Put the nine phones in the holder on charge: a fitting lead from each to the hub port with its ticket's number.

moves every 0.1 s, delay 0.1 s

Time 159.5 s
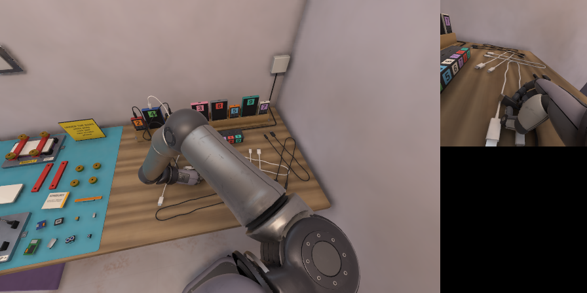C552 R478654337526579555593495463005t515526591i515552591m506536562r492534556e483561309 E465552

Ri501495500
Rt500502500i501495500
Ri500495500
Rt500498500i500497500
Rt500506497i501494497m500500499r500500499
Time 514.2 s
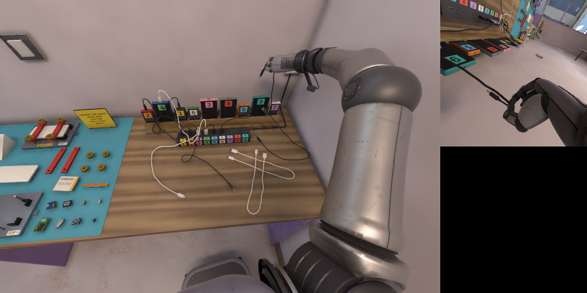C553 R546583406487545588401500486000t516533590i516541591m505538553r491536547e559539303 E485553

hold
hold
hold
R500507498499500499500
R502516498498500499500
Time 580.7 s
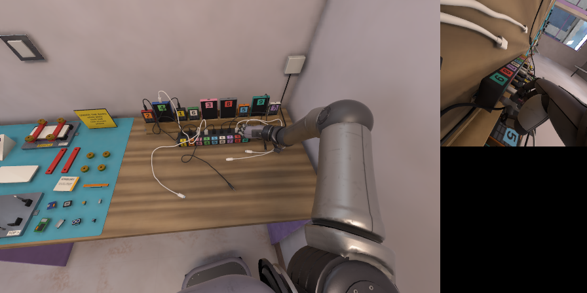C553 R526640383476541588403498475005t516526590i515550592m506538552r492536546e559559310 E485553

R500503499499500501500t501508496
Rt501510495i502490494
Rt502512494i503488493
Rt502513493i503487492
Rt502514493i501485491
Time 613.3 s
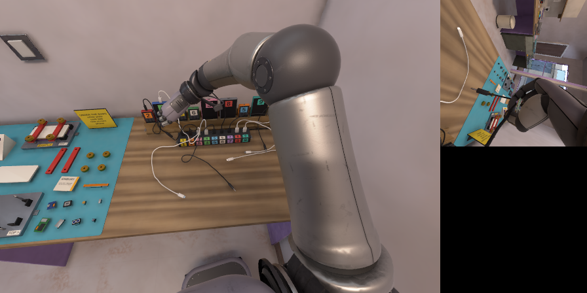C553 R456596344438572532455500411000t514534590i517541591m506537552r492536546e518525296 E485553

R496542472498483495500e487519510
R498546477498485495500e488524513
R500546483499487496500
R501542488499490497500
R501533492500493498500
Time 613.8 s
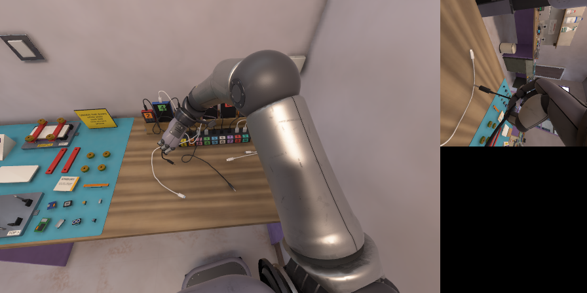C553 R455615334438577514477500403000t514534590i517541591m506537552r492536546e512535301 E485553

R500524494500495498500
R500513497
R500505498
hold
hold
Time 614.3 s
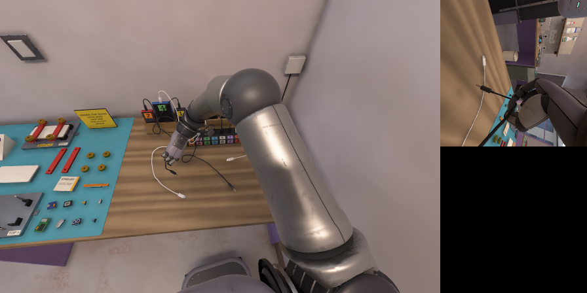C553 R455624332439579510483500401000t514534590i517541591m506537552r492536546e511539303 E485553

hold
hold
hold
hold
hold
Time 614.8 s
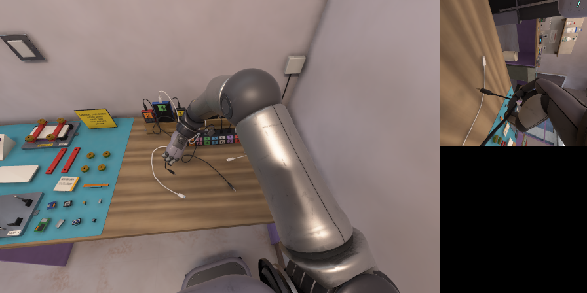C553 R455624332439579511483500401000t514534590i517541591m506537552r492536546e511539303 E485553

hold
R500505500500501500500
R500511500500502499500
R500520502500503498500
R500525503500504497500
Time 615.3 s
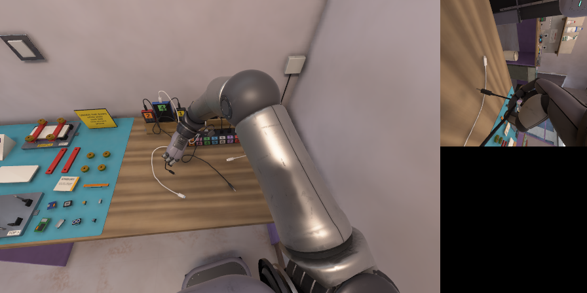C553 R455626332440579511482500402000t514534590i517541591m506537552r492536546e510541303 E485553

R501529506499505497500
R501529509499505497500
R501528512499505498500
R500527514500505498500
R500526516500506497500
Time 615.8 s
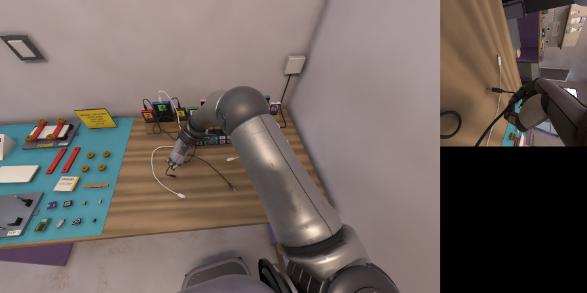C553 R456639336444582514475500403000t514534590i517541591m506537552r492536546e508552307 E485553

R500524517500506497500
R500521516500505497500
R500518514500504498500
R500513511499503498500
R500509508
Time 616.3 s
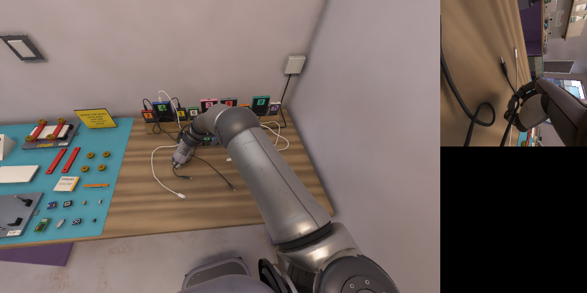C553 R456649344449584518468500405000t514534590i517541591m506537552r492536546e508565308 E485553

R500505504500501499500
hold
hold
hold
hold
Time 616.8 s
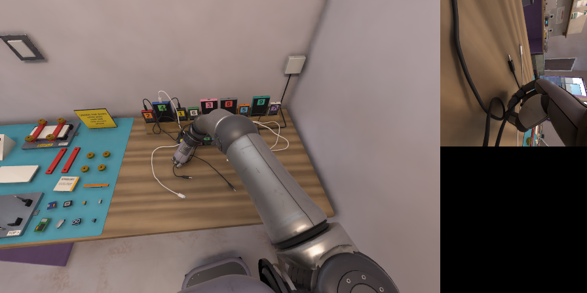C553 R456651345450585518466500406000t514534590i517541591m506537552r492536546e508567308 E485553

hold
hold
hold
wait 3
Rt500502498i500499497m500500502r500499502
Rt499490502i498514501m500499505r500498505
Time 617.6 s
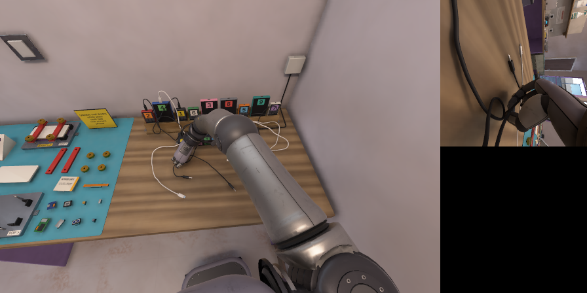C553 R456651345450585518466500406000t514534590i517541591m506537552r492536546e508567308 E485553

Rt498481501i497524501m500498507
Rt499480501i497524500m499499507r500498506
Rt500486500i498519498m499501507r500499505
Rt500494499i498512498
Ri499502500m500501501
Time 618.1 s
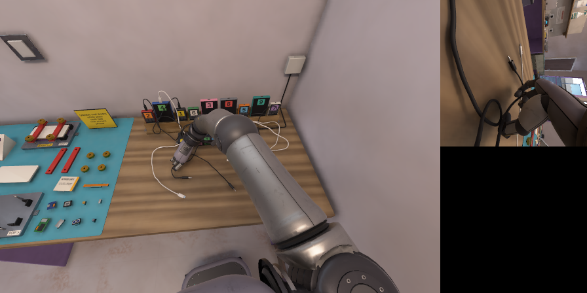C553 R456651345450585518466500406028t513513591i513569590m505537563r492533555e508567308 E485553

Ri500497501m500500499
R500499499500497500500i500495501
R500500500500494500500
R500500500500489500500i500498500
R500499499500485500500
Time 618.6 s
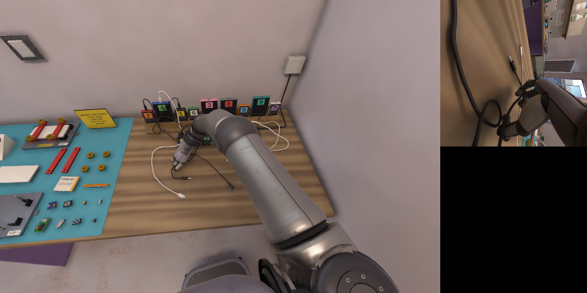C553 R456651345449585516471500404027t513512591i513567591m505537563r492533555e507570308 E485553

R500495497500483500500
R500490496500483500500
R500483493500482498500
R500478491500483497500
R501475488500487496500
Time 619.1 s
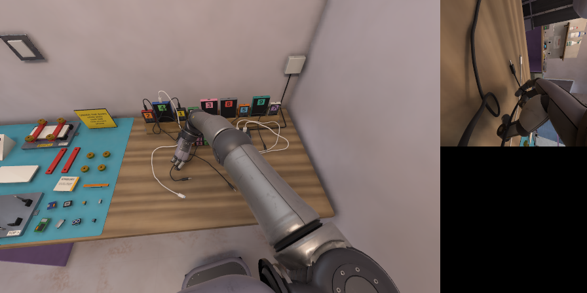C553 R456648344447585503493500400027t513512591i513567591m505537563r492533555e506577307 E485553

R503475486500492496500
R504478485500497497500e496456498
R505482486501499497500e498460497
R505487488
R504491491
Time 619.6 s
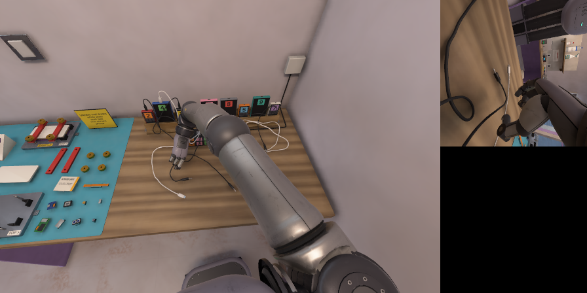C553 R458638338452588498505500400027t513512591i513567591m505537563r492533555e503561306 E485553

R502494495
hold
hold
hold
hold
hold
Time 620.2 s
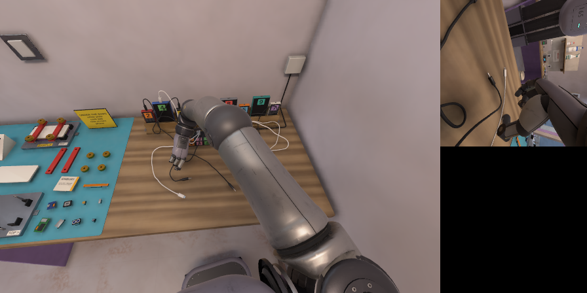C553 R459637337452588498506501400027t513512591i513567591m505537563r492533555e503558305 E485553

R500500499
hold
R501500499
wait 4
R502499499 B500501502
R506499500500501500500 B501502504
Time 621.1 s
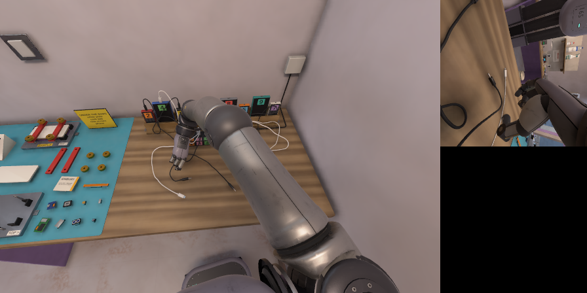C553 R459637337452588498506500400027t513512591i513567591m505537563r492533555e503558305 E485553

R511499501500502500500 B501504507
R516499502500502499500 B502506510
R521499503500503499500 B502507513
R525499503500504500500 B503509515
R529500504500504500500 B503510517
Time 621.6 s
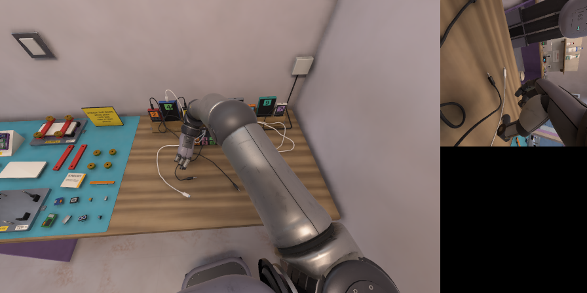C553 R466637338453588499502500400027t513512591i513567591m505537563r492533555e505554306 E485553

R532499503500504500500 B503511519
R535500503500505500500 B503511520
R538499503500505500500e522488505 B504512521
R539499502500506500500 B504513522
R539499502500505499500 B504513523
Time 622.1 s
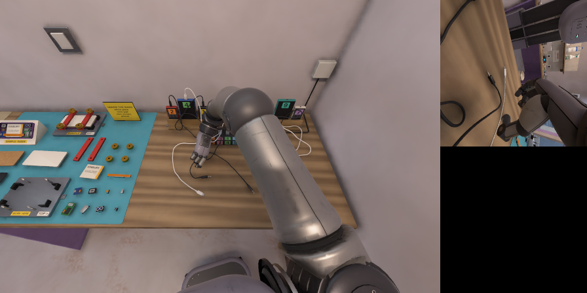C553 R481637340452588503495500400027t513512591i513567591m505537563r492533555e513549308 E485553

R539499500500505499500 B503512523
R540499500500505499500 B503512522
R539499499500505500500 B503512521
R536499499500505500500 B504512520
R532499498500505500500 B503510519
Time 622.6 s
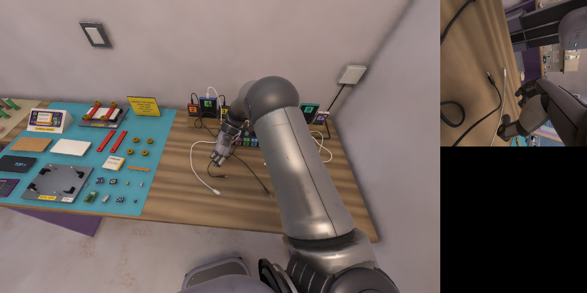C553 R498637341453588506487500401027t513512591i513567591m505537563r492533555e522545309 E485553

R529499498500504500500 B503509517
R527500497500504500500 B502508514
R523499498500503500500e515497501 B502507511
R517499498e513497500 B502505509
R512499499500502499500 B501503507
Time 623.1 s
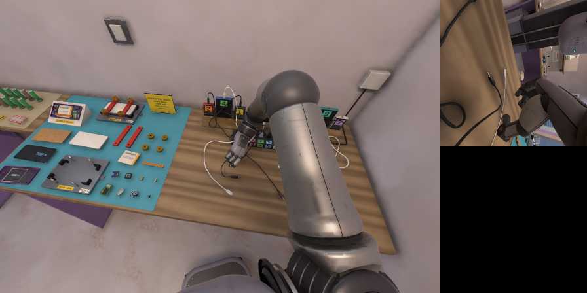C553 R510637340453588509481500402027t513512591i513567591m505537563r492533555e529544309 E485553

R507500499 B500502503
hold
hold
hold
hold
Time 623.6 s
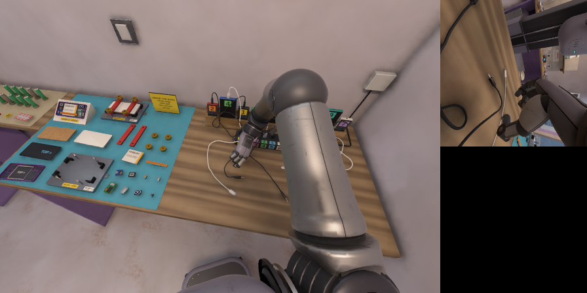C553 R513637340454588510479500402027t513512591i513567591m505537563r492533555e531543310 E485553

E491499
E468497
E437496
E411494
E402494
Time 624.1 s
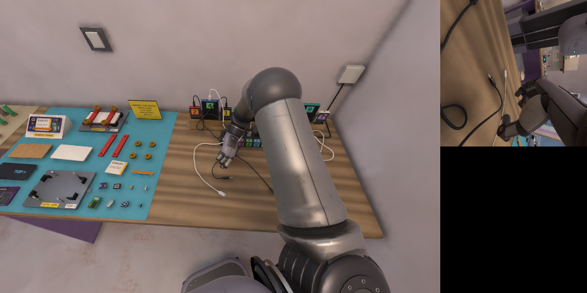C552 R489637340453588500501500400027t513512591i513567591m505537563r492533555e513544314 E473552

E415495
E445497
hold
hold
R500499499
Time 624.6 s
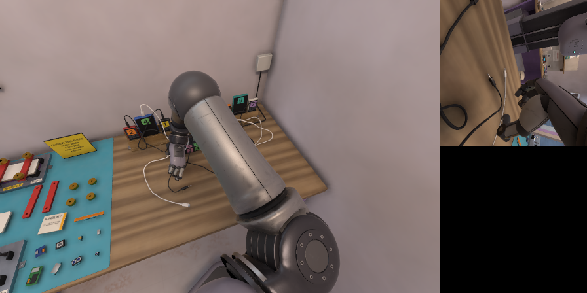C551 R456638332455588486530500405027t513512591i513567591m505537563r492533555e487544314 E455551

hold
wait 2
R499496496501506505500t501504500i501496500
R498494493502514510500t502512500i502488500
R497496489504525518500i501488500
R496501486506534523500i500495500
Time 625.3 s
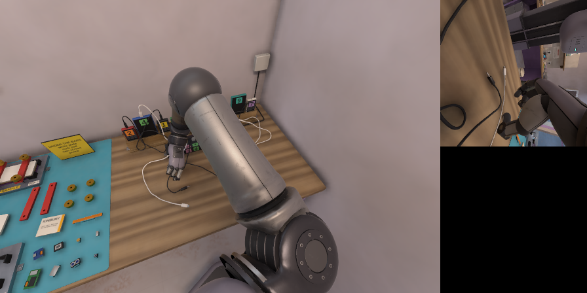C551 R456637331450586489524502403021t514516591i514562591m505537563r492533555e490541314 E455551

R495506483509538525500t500504500i500497500
R494510482512536522500t500499500i500499500
R494511481518526510500t499495499i501495499m500500499r500500499e563510519
R494511482523515496500t500498500i500499500m501500500r500501500e547511513
R495508484526501481500t500501499i500499499e510496499
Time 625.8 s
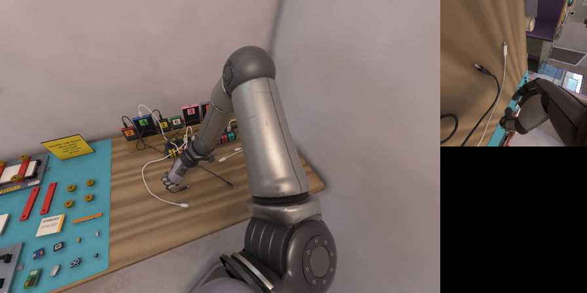C551 R451639326431563537469521407011t514521590i515553591m505537562r492534555e518538323 E455551

R498507486526492469500t501506498i501496498m500500498r500500499e464477481
R499505489525486461500t500501500i500500501m499500500r500499500e441470471
R499503491524485457500t500503500i500497500m499500500r500500499e441479471
R500502492522485455500t500500501i499503501m500500501r500500501e451496479
R503501495519486454500e454509483
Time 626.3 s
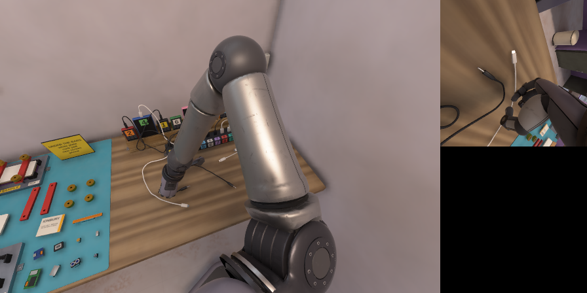C551 R452643322459572556503562422006t514525590i515551591m505537562r492534555e500531314 E455551

R504500496512489453500m500500501
R504499496503493452500
R505498497490500454500
R506498499479507459500
R508499501471514466500
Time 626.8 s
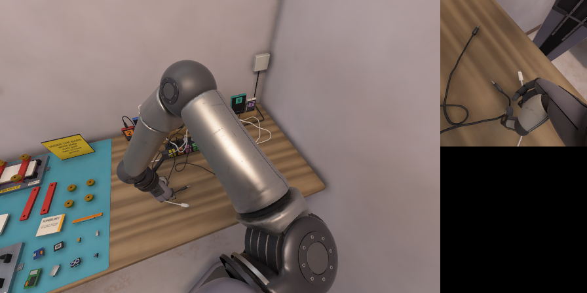C551 R455643321506582557554546429008t514525590i515554591m505537562r492534556e484544312 E455551

R508501502469516473500
R507505503474514481500
R506509502482510488500
R504507501490506494500
hold
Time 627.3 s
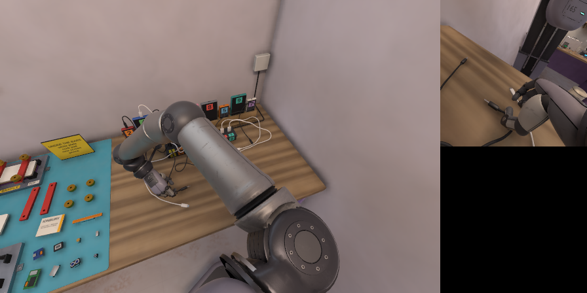C551 R459645320543588519546497411008t514525590i515554591m505537562r492534556e481563315 E455551

hold
R500500499
hold
hold
R507506503501500500500
R513513507
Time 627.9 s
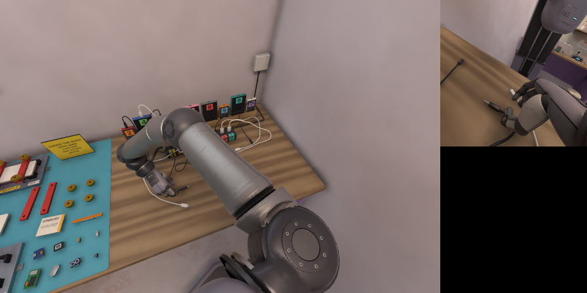C551 R459646320544588516545494411008t514525590i515554591m505537562r492534556e481564315 E455551

R516518508
R512518506501500500500
R507515503
R503511501
R501507499
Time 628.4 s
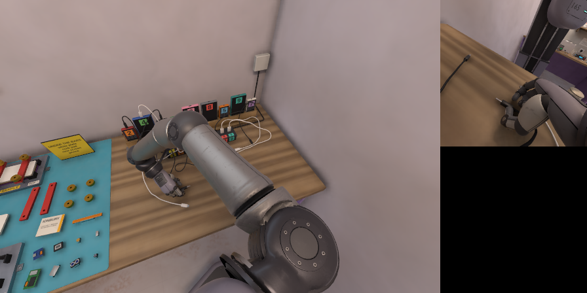C551 R464653323544588517544495411008t514525590i515554591m505537562r492534556e482568316 E455551

R500505499
hold
hold
hold
Rt500504500i501495500
hold
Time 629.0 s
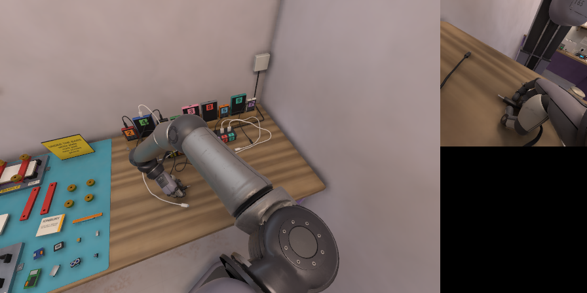C551 R464655324544588517544495411007t515525590i515554591m505537562r492534556e482569316 E455551

Ri500495500
Rt499502501i500495500
Ri500495500
Rt499497501i500499500
Rt500508495i502491494m500500499r500500499
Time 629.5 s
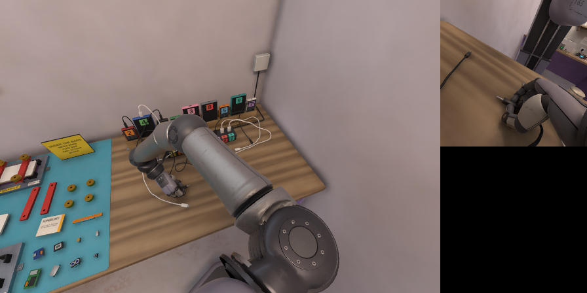C551 R464655324544588517544495411001t515529591i515548592m505536562r492534556e482569316 E455551

Rt502517489i504483487m500500497r500500497
R500500499t503521486i505480485
Rt502517490i504483488m500500497r500500497
R500497498t501513494i503487492m500500497
R500493499t501511495i503489493r500500498
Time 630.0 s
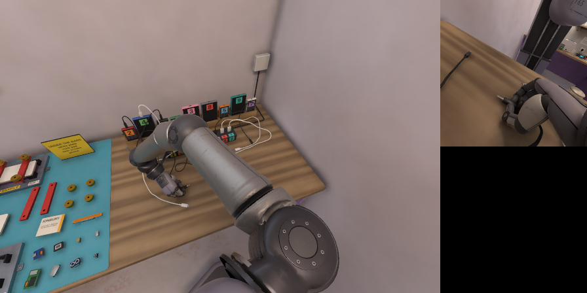C551 R464655324544588517544495411000t515530589i516546592m505537559r492534552e482569316 E455551

R500487499m500500497r500500498
R500480499r500500498
R501481498
R500487499t501511494m500500498r500501498
hold
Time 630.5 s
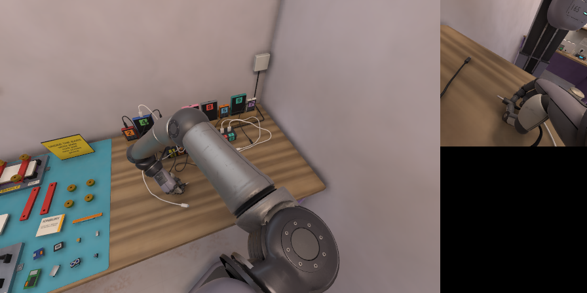C551 R464649323544588517544496411000t515530590i515546592m505537555r492534549e483564317 E455551

R500498499
Rm500501499r500501499
hold
R500491500
R499476502
R497460508503503503500
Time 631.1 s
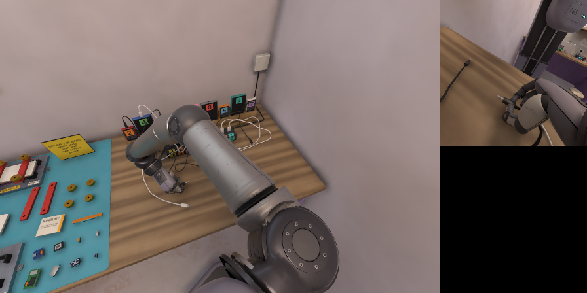C551 R464648324544588517544495411000t515530590i515546592m505538553r492536547e483563317 E455551

R493449517507507510500
R490448528512512518500e535456509
R487455539517517526500
R486467546520521532500
R484476550520523536500
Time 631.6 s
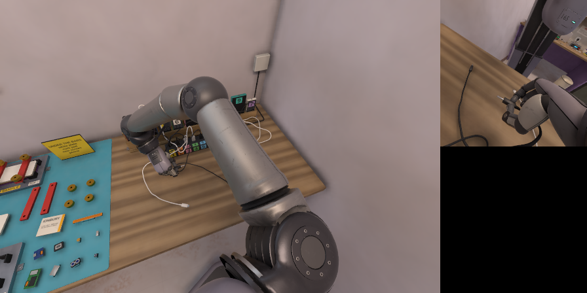C551 R459628335526593526528519406000t515530590i515546592m505538553r492536547e498545321 E455551

R484482552520524539500
R485485553519526540500
R488486553518527541500t501514493i503487491r499501499
R490485552517528542500t502516491i504484489
R492483549516530543500t502518489i504482487
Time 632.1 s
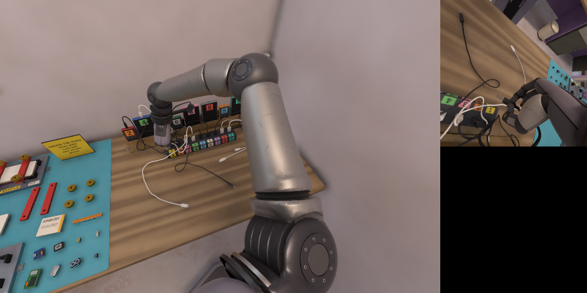C551 R452620360487585551471546416000t515530590i516546592m505538553r491536547e521541324 E455551

R495481546515531543500t503520486i505480484
R498478543514533542500t503522484i505479481
R501476540513533541500t504523483i506478480
R502481539513533540500t503523483
R503491539512532537500
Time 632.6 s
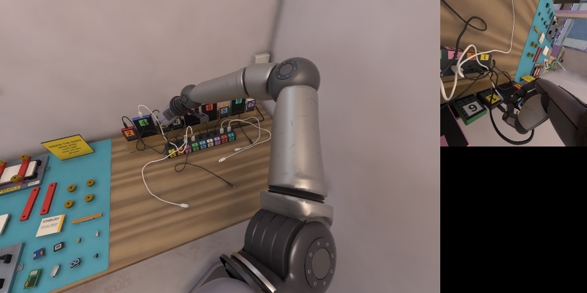C551 R450611381473556578414522454000t516530590i516546592m505538553r491537547e535543324 E455551

R503505535509526529500
R501518527506516516500
R499520517
R499513508t503521484i506479481m500500499
Rt502518488i504482486m500501498
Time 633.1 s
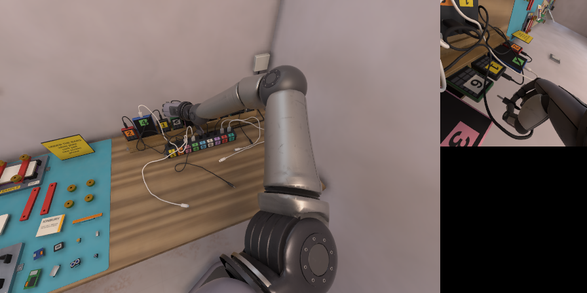C551 R451614394482540590402496482000t515531590i515546592m505538553r491537547e530549327 E455551

Rt501514492i503486490r500501499
Rt501510494i503488492r500500499
hold
Rm500500501
R499499498
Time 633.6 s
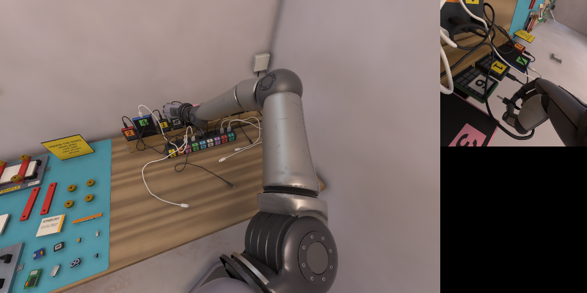C551 R451615394482540590402496482000t515530590i515546592m505539551r491537546e529550327 E455551

hold
hold
hold
R500501499499500501500
R500502499498499502500i503490493r500500501
R500504499
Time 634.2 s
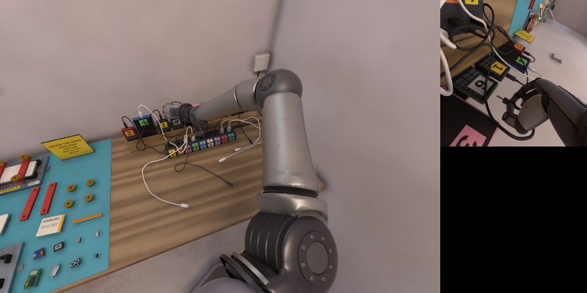C551 R451615394481541589402495481000t515530590i515546592m505538552r491537546e530550327 E455551

R500504499t500510495i502490494
R500504499
R500503499t501509495
R500503499
R500503499
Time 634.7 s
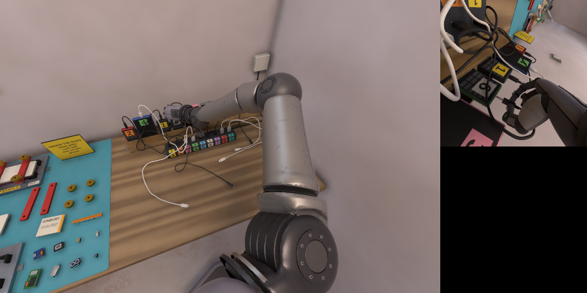C551 R451617395480541589402494481000t515530590i517546592m505539552r491537546e530552328 E455551

R500503498
R500504498t502511494i501489492m500499500
Rt502513493i501487491
Rt503515491i502485489
Rt504517490i504484488
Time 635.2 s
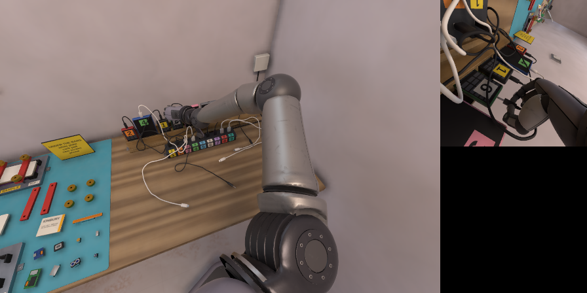C551 R451618395480541589402494481000t514530590i516546592m505538552r491537546e530553328 E455551

Rt504519488i504482486
Rt504520487i504481485
hold
R499501500
R499499499
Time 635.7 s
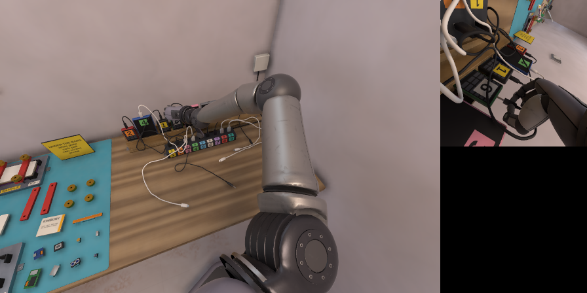C551 R451618395480541589402494481000t514530590i516546592m505538552r491537546e530553328 E455551

R499497499
R498495499
Rt504518488i504482486
Rt503514492i503486490m500501500
Rt502509495i502490493m500501499r500500499
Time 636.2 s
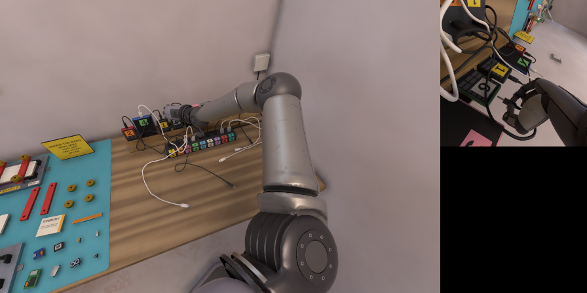C551 R450617394480541589402494481000t516530590i516546592m505538552r491537546e530552327 E455551

Ri502491494
Rm500499500r501500500
Rm500499501
hold
Rt501508496i502492495
R501499499
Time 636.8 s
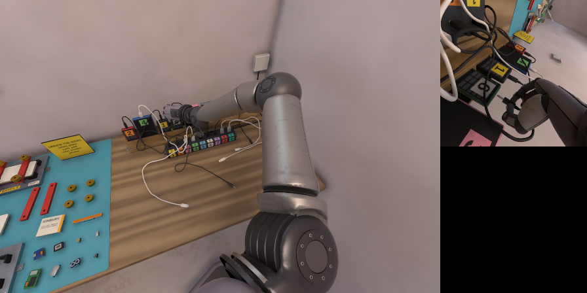C551 R450617394480541589402494481000t516530590i516546592m505538552r492537546e530552327 E455551

R502500500t501507497i501493496
hold
hold
Rt501506497
Ri500494496
